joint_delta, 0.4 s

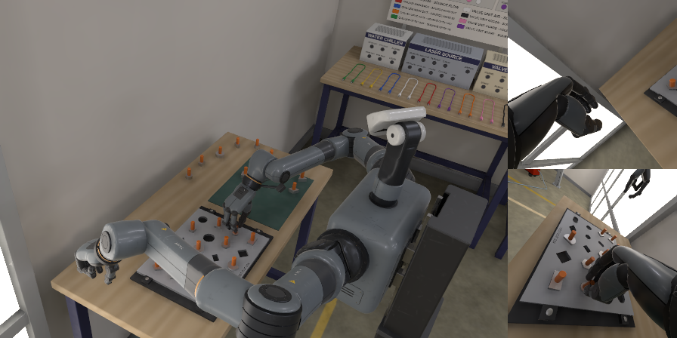R joints 52 60 -61 127 76 -52 -5, 457 -13 50, 0 2 -100, 20 98 2, 9, tips 17 33 124, 25 59 125, 6 58 125, -14 43 57. L joints 50 119 -57 120 94 -41 25, 522 456 187, 0 0 -100, -100 0 0, 23, tips 17 -27 124, 25 -66 125, 6 -66 124, -13 -40 66. Torso joints 634. Base. Camera -109 901 1043, 41 -71 -58, -82 -56 10

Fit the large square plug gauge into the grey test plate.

R514524532505553483482514t500494500i501507500m500508500r500498507 L500500500501499500501500t500500500i500500501m500500500r500500500 B500500500
